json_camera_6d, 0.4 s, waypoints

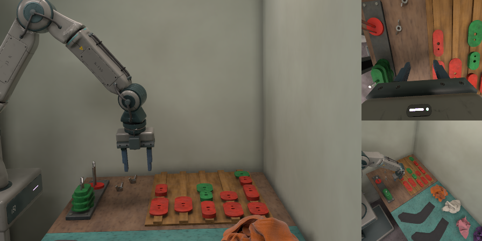R -131 142 1445, 4 93 36, 100 -4 -1, 61. Base. Camera 478, -3 -99 -16
{"arm": {"position": [-0.131, 0.142, 1.445], "rotation": [-0.001, -0.357, 0.934, 0.999, -0.036, -0.013], "gripper": 0.061}, "base": [0.000, 0.000, 0.000]}

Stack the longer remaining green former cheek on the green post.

{"arm": {"position": [0.010, 0.166, 1.500], "rotation": [0.011, -0.199, 0.980, 0.999, -0.033, -0.018], "gripper": 0.061}, "base": [0.000, 0.000, 0.000]}
